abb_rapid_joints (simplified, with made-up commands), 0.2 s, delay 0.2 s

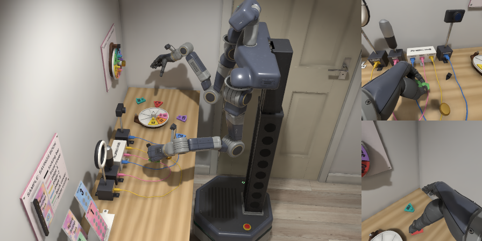R joints -2 22 25 117 -4 -87 42, 515 -323 1028, 49 32 -81, 55 -83 1, 96, tips 15 -12 123, 21 106 124, 4 106 125, -13 107 122, -28 104 102. L joints 50 4 -19 103 43 -79 -7, 455 244 885, 9 -57 -82, -99 -15 -1, 1, tips 15 -36 124, 16 -58 125, 7 -44 64, -10 -41 57, -22 -41 52. Torso joints 621. Base. Camera 242 1578 2148, 5 -79 -62, -100 -7 1
T_ROB_R: MoveAbsJ [-2.1,21.9,25.1,116.9,-3.7,-86.7,41.6], v10, fine, tool0;
T_ROB_R: g_MoveTo 96.0;
T_ROB_R: Set_thumb [15.0,-12.1,123.1];
T_ROB_R: Set_index [21.1,105.7,124.2];
T_ROB_R: Set_middle [4.0,106.3,125.3];
T_ROB_R: Set_ring [-12.5,106.7,121.6];
T_ROB_R: Set_little [-28.1,104.4,102.2];
T_ROB_L: MoveAbsJ [49.7,3.9,-19.4,103.0,42.7,-78.5,-7.4], v10, fine, tool0;
T_ROB_L: g_MoveTo 0.6;
T_ROB_L: Set_thumb [15.1,-35.5,124.0];
T_ROB_L: Set_index [15.9,-57.8,124.9];
T_ROB_L: Set_middle [6.6,-44.4,64.5];
T_ROB_L: Set_ring [-9.6,-41.4,57.0];
T_ROB_L: Set_little [-21.6,-41.4,51.8];
Set_torso [621.3];
Set_base [0.0,0.0,0.0];

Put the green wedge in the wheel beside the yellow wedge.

T_ROB_R: Set_thumb [14.9,-12.0,123.1];
T_ROB_R: Set_index [21.1,105.6,124.2];
T_ROB_R: Set_ring [-12.6,106.7,121.6];
T_ROB_L: MoveAbsJ [37.8,7.2,-27.6,101.5,38.2,-72.4,1.6], v300, fine, tool0;
T_ROB_L: g_MoveTo 0.0;
T_ROB_L: Set_thumb [16.1,-43.9,121.6];
T_ROB_L: Set_index [16.8,-50.4,122.3];
T_ROB_L: Set_middle [6.6,-44.3,63.2];
T_ROB_L: Set_ring [-10.4,-42.1,55.8];
T_ROB_L: Set_little [-21.3,-41.6,51.5];
Set_base [-0.1,0.2,0.0];
